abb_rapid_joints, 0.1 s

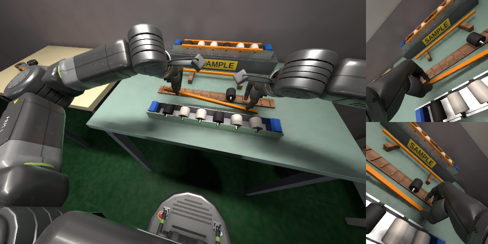R joints 117 43 -99 119 62 -75 78, 524 -123 51, 6 0 -100, 100 6 6, 17, tips 14 24 124, 16 69 126, 6 43 72, -9 40 63, -22 40 58. L joints 100 43 -73 121 59 -94 72, 508 136 79, 5 0 -100, -100 0 -5, 0, tips 16 -37 124, 16 -57 125, 6 -45 63, -10 -43 56, -22 -41 51. Torso joints 168. Base. Camera 163 19 386, 55 17 -82, 23 -97 -4
T_ROB_R: MoveAbsJ [117.2,42.8,-99.2,118.9,61.7,-75.1,78.2], vmax, fine, tool0;
T_ROB_R: g_MoveTo 17.2;
T_ROB_R: Set_thumb [14.3,24.1,123.9];
T_ROB_R: Set_index [16.0,69.3,126.3];
T_ROB_R: Set_middle [6.5,43.3,72.2];
T_ROB_R: Set_ring [-9.5,40.0,63.4];
T_ROB_R: Set_little [-21.7,39.5,57.6];
T_ROB_L: MoveAbsJ [99.9,43.3,-72.7,120.8,59.3,-93.8,71.9], vmax, fine, tool0;
T_ROB_L: g_MoveTo 0.0;
T_ROB_L: Set_thumb [15.6,-36.7,123.8];
T_ROB_L: Set_index [15.9,-56.8,125.3];
T_ROB_L: Set_middle [6.5,-45.4,62.6];
T_ROB_L: Set_ring [-10.5,-43.4,55.6];
T_ROB_L: Set_little [-21.9,-41.5,50.7];
Set_torso [168.3];
Set_base [0.0,0.0,0.0];

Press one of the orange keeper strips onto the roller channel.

T_ROB_R: MoveAbsJ [116.9,42.7,-99.3,118.8,61.3,-74.9,78.3], vmax, fine, tool0;
T_ROB_R: g_MoveTo 16.2;
T_ROB_R: Set_thumb [14.3,25.1,123.9];
T_ROB_R: Set_index [15.2,69.0,125.3];
T_ROB_R: Set_middle [6.5,43.6,74.3];
T_ROB_R: Set_ring [-9.9,40.0,65.6];
T_ROB_R: Set_little [-21.3,39.6,58.8];
T_ROB_L: g_MoveTo 0.1;
T_ROB_L: Set_thumb [18.3,-63.3,111.2];
T_ROB_L: Set_index [21.8,-29.0,111.6];
T_ROB_L: Set_middle [6.4,-44.6,63.3];
T_ROB_L: Set_ring [-10.7,-43.7,55.3];
T_ROB_L: Set_little [-21.5,-41.4,50.7];
Set_base [0.1,-0.1,0.0];
